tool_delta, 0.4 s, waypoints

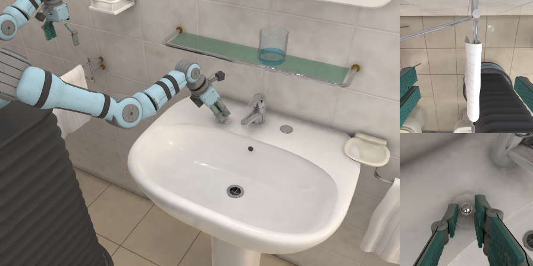R 49 764 1036, 44 86 27, 51 0 -86, 22. L -543 638 1348, 0 100 0, 87 0 -49, 120. Camera 1643, -2 64 77, 100 3 0

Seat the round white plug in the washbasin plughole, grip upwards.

R502501502500500500485 L500500500
